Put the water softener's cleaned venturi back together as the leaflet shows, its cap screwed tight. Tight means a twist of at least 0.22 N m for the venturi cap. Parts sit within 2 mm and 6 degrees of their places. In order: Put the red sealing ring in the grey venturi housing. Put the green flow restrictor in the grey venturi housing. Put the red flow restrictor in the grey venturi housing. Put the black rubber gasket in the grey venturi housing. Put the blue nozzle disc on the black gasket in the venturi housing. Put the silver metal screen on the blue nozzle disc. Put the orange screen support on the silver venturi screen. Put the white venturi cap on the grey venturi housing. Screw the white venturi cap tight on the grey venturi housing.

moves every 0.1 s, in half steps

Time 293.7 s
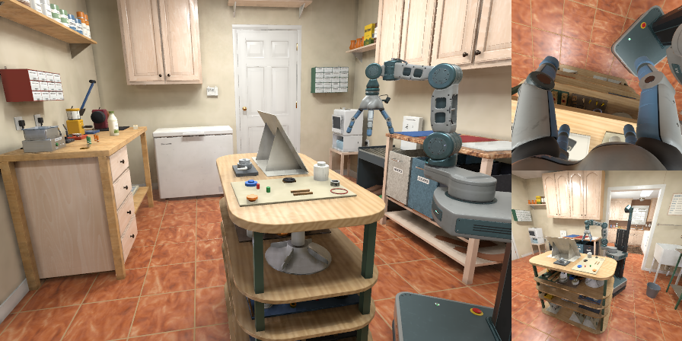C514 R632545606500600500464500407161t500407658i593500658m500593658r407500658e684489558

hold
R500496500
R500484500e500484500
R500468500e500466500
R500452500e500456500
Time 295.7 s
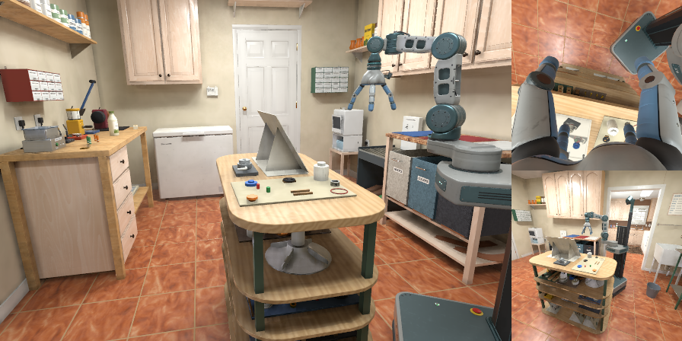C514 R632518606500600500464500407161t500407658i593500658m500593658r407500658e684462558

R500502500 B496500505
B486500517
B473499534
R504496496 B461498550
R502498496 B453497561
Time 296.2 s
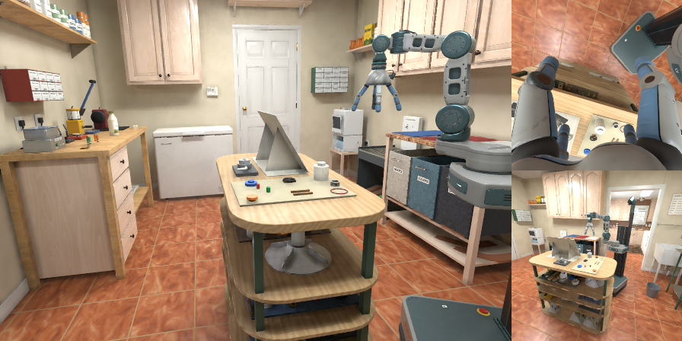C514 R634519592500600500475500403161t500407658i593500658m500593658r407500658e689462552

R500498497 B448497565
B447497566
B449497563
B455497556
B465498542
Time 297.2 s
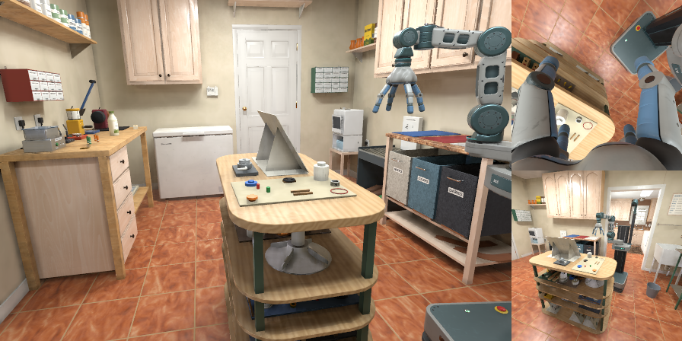C514 R644519563500600500501500400161t500407658i593500658m500593658r407500658e710462538

hold
hold
hold
hold
hold
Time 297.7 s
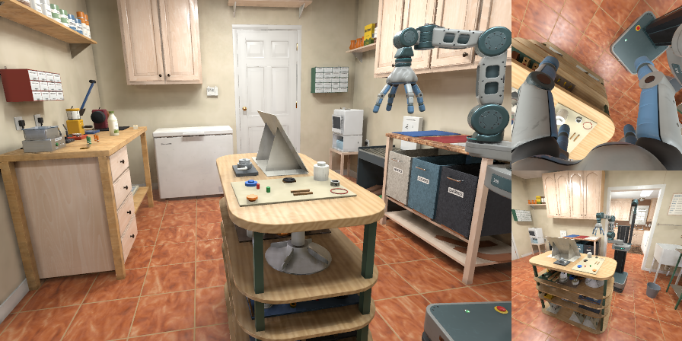C514 R644519563500600500501500400161t500407658i593500658m500593658r407500658e710462538

B502500504
B506500512
B511500523
B516500533
R497500497 B520501542
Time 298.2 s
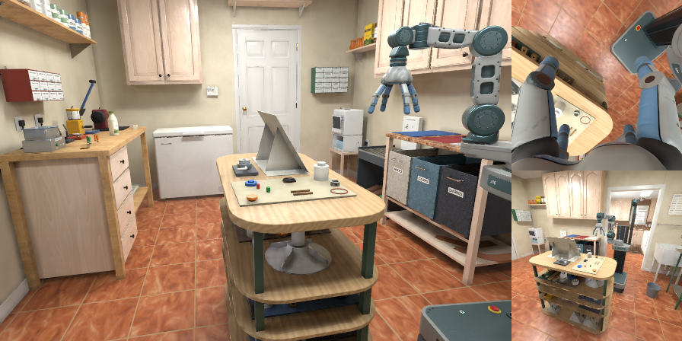C514 R634519555500600500508500400161t500407658i593500658m500593658r407500658e703462535

B523501550
B527502556
B531502562
B533502568
B536503573
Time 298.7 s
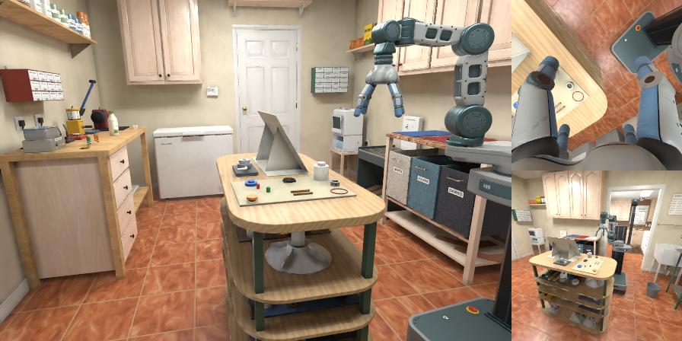C514 R609519525500600500530500405161t500407658i593500658m500593658r407500658e682462523

B538503578
B539503580
R500500497 B540504581
R501498499 B541504582
B541504580
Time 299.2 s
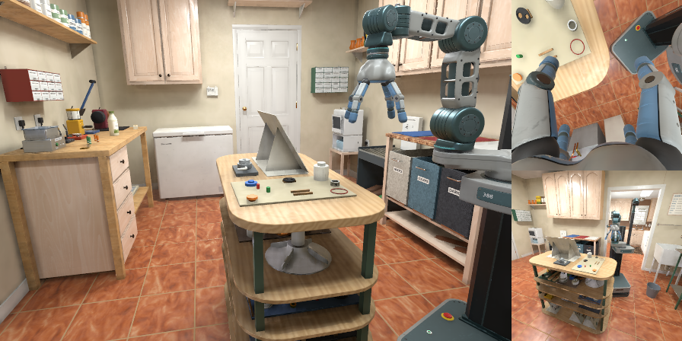C514 R586519477500600500558500419161t500407658i593500658m500593658r407500658e656462498

B540503577
B539503575
B537503573
B535503570
B532503563
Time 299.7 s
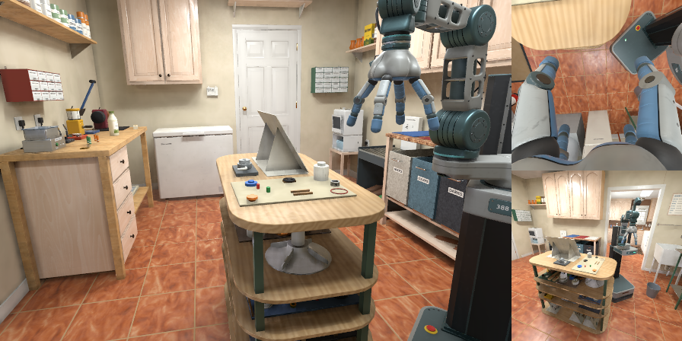C514 R579519429500600500579500438161t500407658i593500658m500593658r407500658e640462468

B529502556
B526502549
B523502543
B519502536
R500500503 B514501526
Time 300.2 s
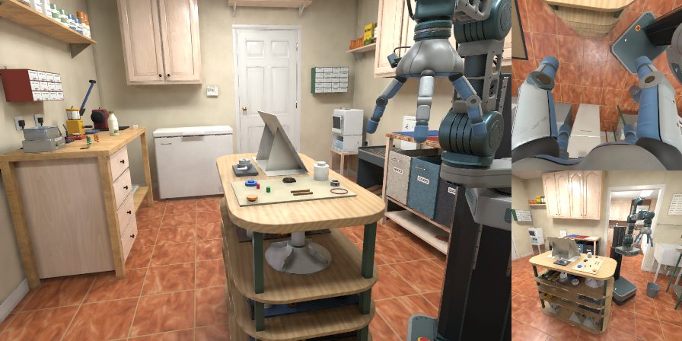C514 R581519399500600500588500453161t500407658i593500658m500593658r407500658e635462446

B509501518
B505501511
B502501504
B503501499
R500500503 B506501497
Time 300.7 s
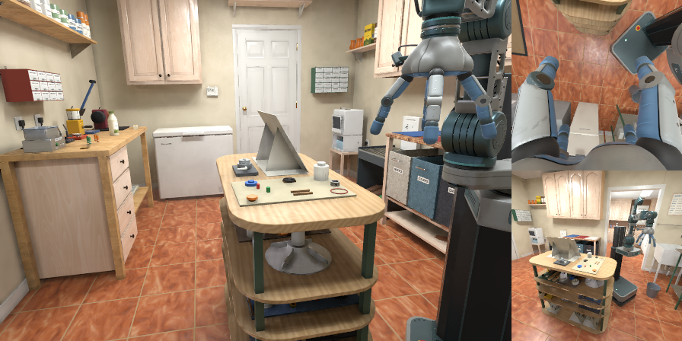C514 R581518395500600500589500454161t500407658i593500658m500593658r407500658e634462442

B509501494
B513501489
B516501485
B520501481
B523500478
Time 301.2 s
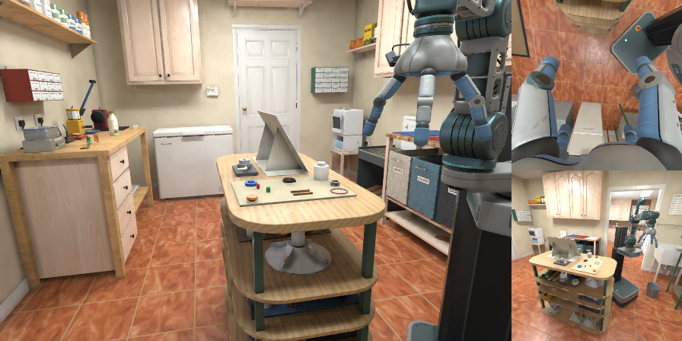C514 R575518391500600500588500452161t500407658i593500658m500593658r407500658e630462437

B526500474
B530500471
B533499469
B536499465
R499500501 B539499464
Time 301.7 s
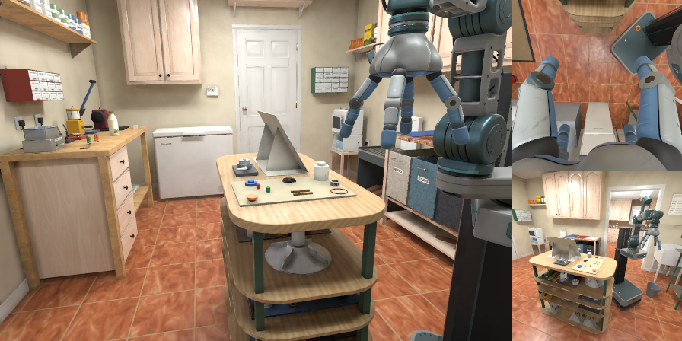C514 R561519385500600500583500444161t500407658i593500658m500593658r407500658e620462427

B541498463
B544498460
B547497459
B550497459
B553497458
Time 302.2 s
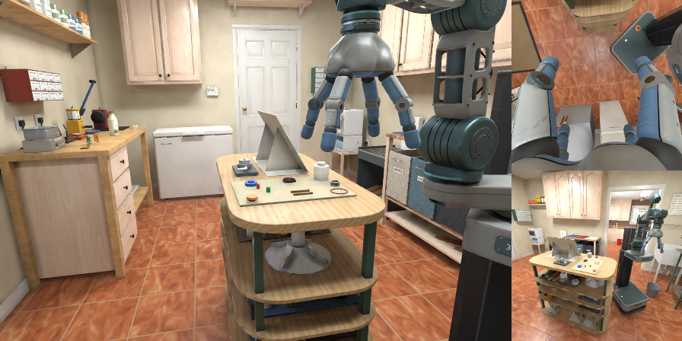C514 R539519381500600500574500433161t500407658i593500658m500593658r407500658e604462414

B555497459
B557496457
B559496456
B562496456
B564496456
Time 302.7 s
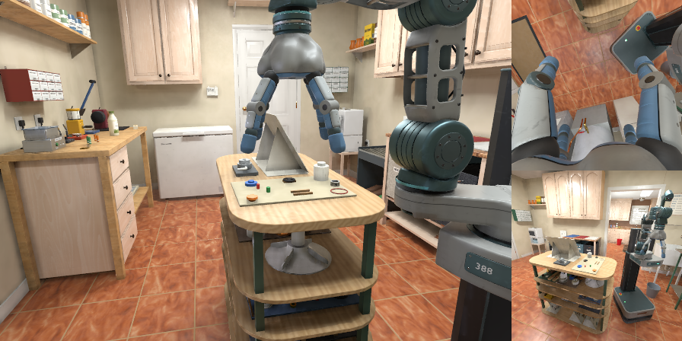C514 R511518379500600500562500422161t500407658i593500658m500593658r407500658e581462401

B565496455
B566496455
B568496454
B570496453
B571496451
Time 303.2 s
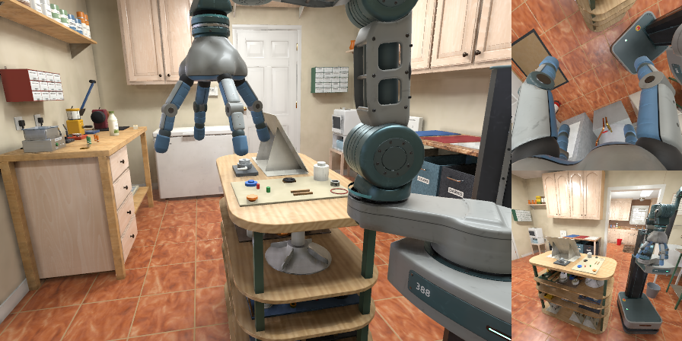C514 R479519382500600500546500411161t500407658i593500658m500593658r407500658e552462390

B572496450
B573496450
B574496449
B574495448
R500500503 B575495447
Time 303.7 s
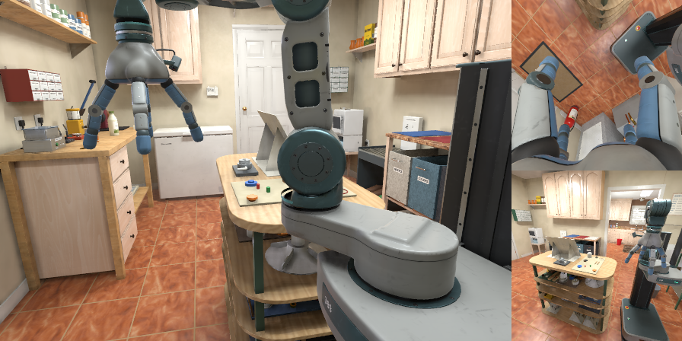C514 R446519392500600500527500404161t500407658i593500658m500593658r407500658e519462385

B575496449
B576496450
B576496448
B575496447
B575496448
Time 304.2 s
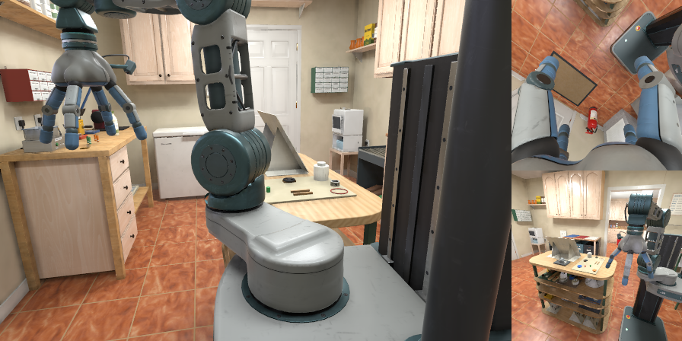C514 R414519409500600500507500400161t500407658i593500658m500593658r407500658e484462387

B575496449
B575496449
B574496449
B573496450
B572496452
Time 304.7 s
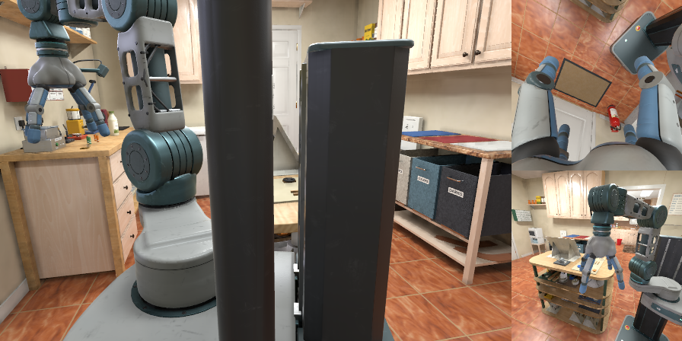C514 R387519431500600500486500401161t500407658i593500658m500593658r407500658e451462395

R500500500 B571497453
B569497454
B568497453
B567497454
B565497456
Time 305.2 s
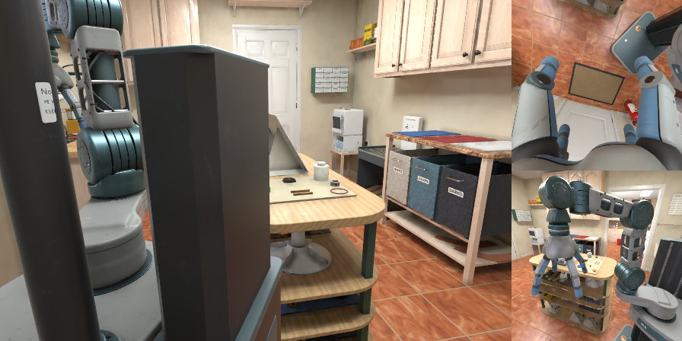C514 R367519456500600500468500405161t500407658i593500658m500593658r407500658e423462409

B563497457
B561498459
B559498461
B558498461
B556498462
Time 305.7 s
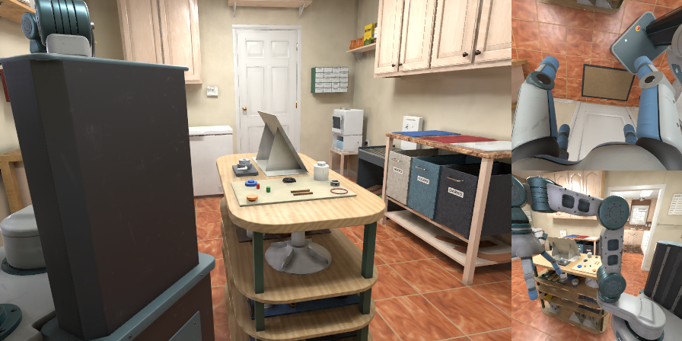C514 R353519481500600500453500412161t500407658i593500658m500593658r407500658e400462426

B553498464
B550498466
B547499468
B545499471
B543499471
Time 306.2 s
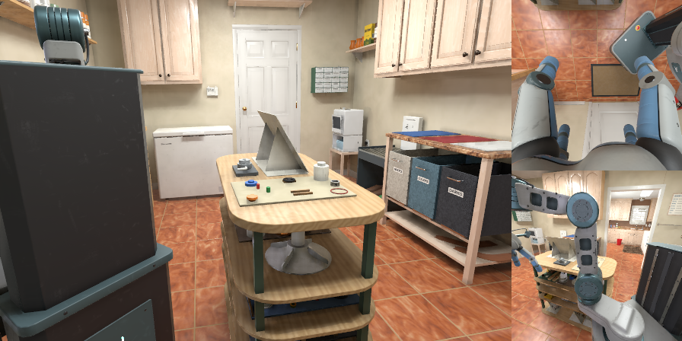C514 R346518504499600499441499419161t500407658i593500658m500593658r407500658e384462442

R484506488 B540499473
B537499475
R483514475 B533500477
R490518477501500499500 B530500480
R499524493 B527500480
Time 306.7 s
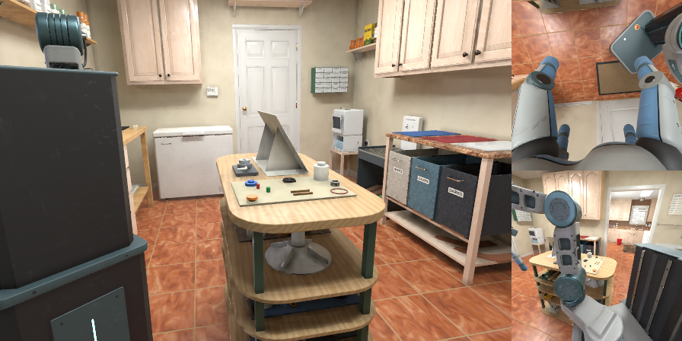C514 R341517517499600500435499424161t500407658i593500658m500593658r407500658e374462452

R494528502 B524500479
B522500482
B519500486
R493518493501500499500 B514500489
B510500491
